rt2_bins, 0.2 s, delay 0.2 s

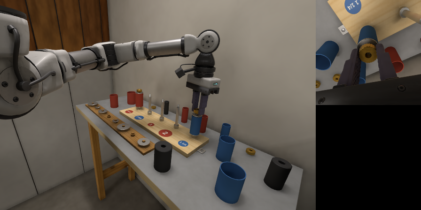R 642 -282 134, 1 0 -100, 65 76 1, 25. Base. Camera 137 -335 327, 86 36 -35, 40 -92 4

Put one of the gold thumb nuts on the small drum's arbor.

0 128 128 128 127 127 103 160 128 128 128
